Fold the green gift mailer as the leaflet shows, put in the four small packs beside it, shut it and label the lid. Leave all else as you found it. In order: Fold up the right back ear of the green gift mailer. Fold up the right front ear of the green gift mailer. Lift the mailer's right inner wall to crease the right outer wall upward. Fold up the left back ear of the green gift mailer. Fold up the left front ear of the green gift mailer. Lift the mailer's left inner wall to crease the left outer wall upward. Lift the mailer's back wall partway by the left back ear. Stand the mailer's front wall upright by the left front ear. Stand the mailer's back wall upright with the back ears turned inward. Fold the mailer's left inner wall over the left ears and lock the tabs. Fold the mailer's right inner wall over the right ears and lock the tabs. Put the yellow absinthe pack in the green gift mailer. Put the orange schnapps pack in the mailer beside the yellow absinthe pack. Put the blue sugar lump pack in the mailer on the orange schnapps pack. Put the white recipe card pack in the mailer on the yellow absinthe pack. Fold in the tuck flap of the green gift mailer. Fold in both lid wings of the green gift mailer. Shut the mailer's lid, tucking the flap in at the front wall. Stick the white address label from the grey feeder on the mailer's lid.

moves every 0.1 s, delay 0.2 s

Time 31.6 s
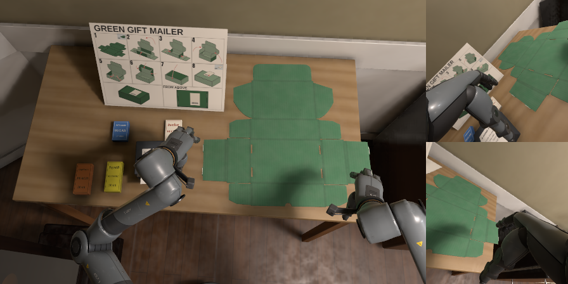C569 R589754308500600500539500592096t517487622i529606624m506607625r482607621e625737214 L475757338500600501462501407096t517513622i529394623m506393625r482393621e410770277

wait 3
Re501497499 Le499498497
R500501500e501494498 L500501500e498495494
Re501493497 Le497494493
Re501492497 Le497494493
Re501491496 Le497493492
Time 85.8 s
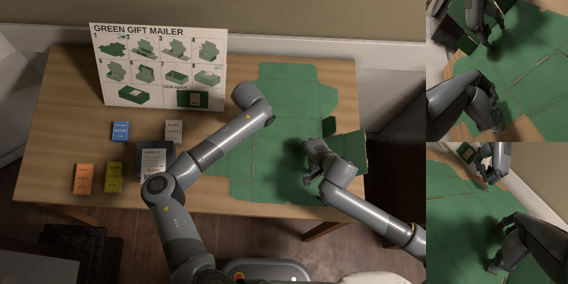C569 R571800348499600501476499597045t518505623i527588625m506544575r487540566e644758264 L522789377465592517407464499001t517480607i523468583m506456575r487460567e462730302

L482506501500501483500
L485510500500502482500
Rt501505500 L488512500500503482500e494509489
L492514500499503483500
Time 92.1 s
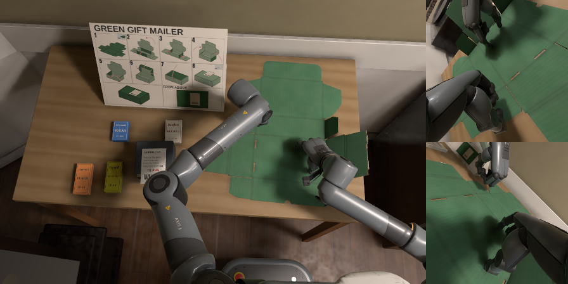C569 R571800349500600501476499597044t517505623i527588625m506544575r487540566e644758264 L524792380465591520407463506001t517480608i523468583m506456575r487460567e466730304

L495497501500499495500
L483495502499499487500
L477496502499498482500
L478497502499498481500
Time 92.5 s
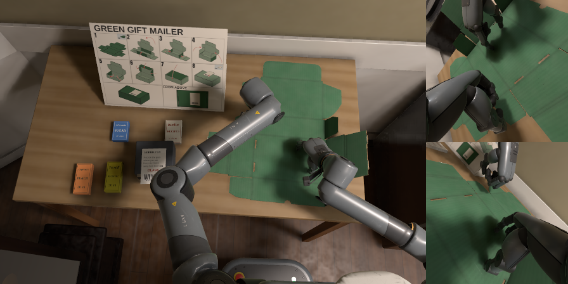C569 R571800349500600501476499597044t517505623i527588625m506544575r487540566e644758264 L526790380461590520409459505001t517480608i523468583m506456575r487460567e469729306

R500502500 L482501502499500482500
R501502500 L484506502499502483500e487505489
L486510501498502483500
L488512501498503482500
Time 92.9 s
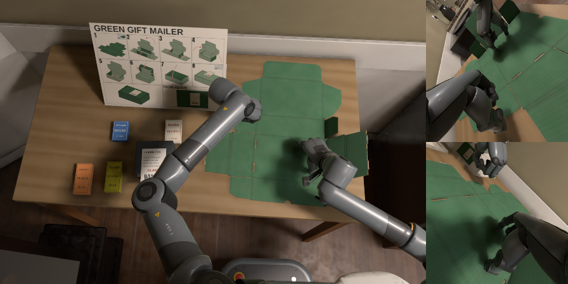C569 R571800349500600501475499597044t517505623i527588625m506544575r487540566e644758264 L518789381485597518401484504001t517480608i523468583m506456575r487460567e458731299

L492514500499503482500
L496515500499503482500
L499517500499503482500
L502517500499503484500
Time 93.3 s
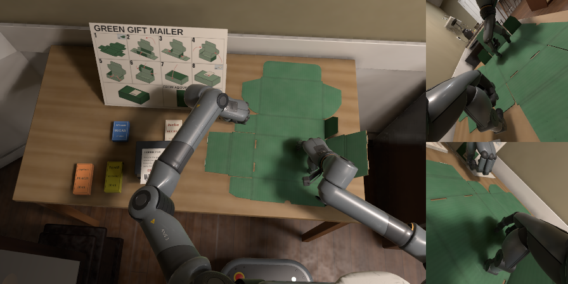C569 R571800349500600501476499597044t517505623i527588625m506544575r487540566e644758264 L514794381511598517401510509001t517480608i523468583m506456575r487460567e457736296

L502511499499502490500
hold
hold
hold
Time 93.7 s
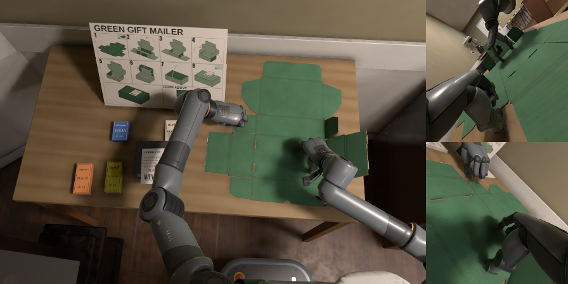C569 R571800349500600501476499597044t517505623i527588625m506544575r487540566e644758264 L515800381533593514406532512001t517480608i523468583m506456575r487460567e462740296

hold
L501500502500499507500
Rt501503501 L502500504501499514500
L503499505502499517500
